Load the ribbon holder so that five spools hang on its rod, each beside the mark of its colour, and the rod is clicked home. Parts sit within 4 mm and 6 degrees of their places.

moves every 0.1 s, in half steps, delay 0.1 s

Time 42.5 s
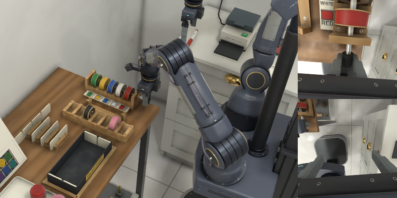C543 R562783657500600500538500593110e638716638 L525842617500600500544500590022e540735556

L478498509
L480498509
L482498508
L482498508
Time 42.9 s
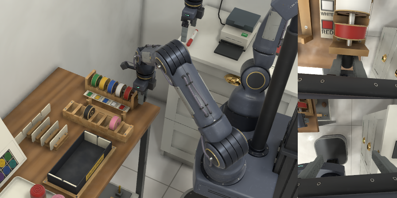C543 R562783657500600500538500593110e638716638 L520842619500600500544500590022e538737557

hold
hold
hold
hold
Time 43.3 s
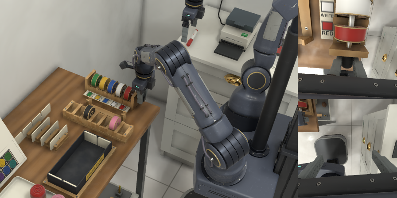C543 R562783657500600500538500593110e638716638 L520842619501600500545500590022e538738558

hold
L490498503
L496498501
L501498497
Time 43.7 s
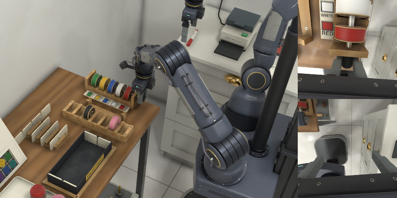C543 R562783657500600500538500593110e637716638 L520842619501600500545500590022e538738558

L507498496
hold
hold
hold
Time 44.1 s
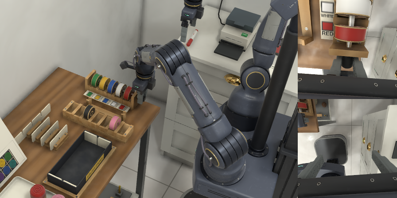C543 R562783657500600500538500593110e637716638 L520842619499600501544500590022e539737557

L503498497
L501500497499500498519
hold
L500500500
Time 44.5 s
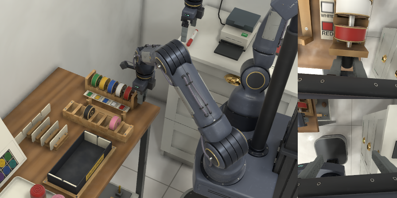C543 R562783657500600500538500593110e638716638 L520842619500600501544500590022e539737557

hold
L501496497
L501484497
L501470497
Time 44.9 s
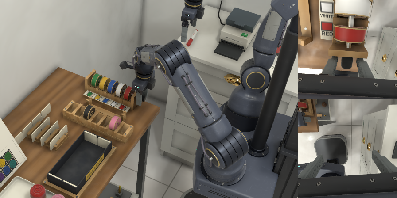C543 R562783657500600500538500593110e638716638 L520842619500600500544500590041e539737557

L503448497
L509428495500500500528
L518416490
L527412485
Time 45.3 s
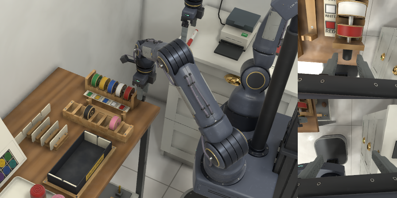C543 R562783657500600500538500593110e638716638 L521830618500600501544500590042e542732552

L532412481
L534420481
L529438484
L520460489
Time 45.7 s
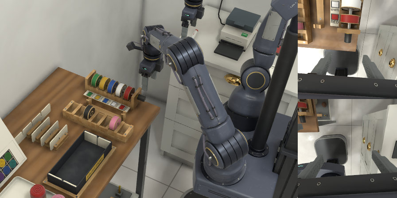C543 R562783657500600500538500593110e638716638 L526815616500600501544499590069e547726546

L511482494
L503494497
hold
hold
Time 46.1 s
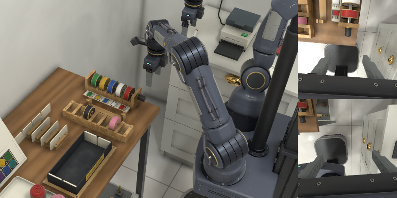C543 R562783657500600500538500593110e638716638 L529810614500600500544500590069e549724544

hold
hold
hold
hold
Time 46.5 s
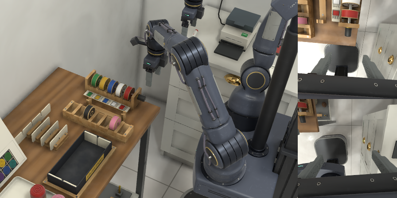C543 R562783657500600500538500593110e638716638 L529810615500600500544500590069e549724544

hold
hold
hold
hold
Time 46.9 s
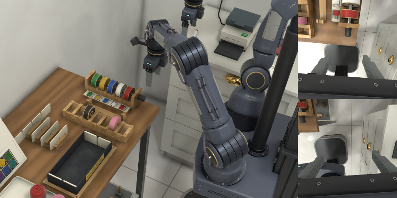C543 R562783657500600500538500593110e638716638 L529810615500600500544500590069e549724544

done
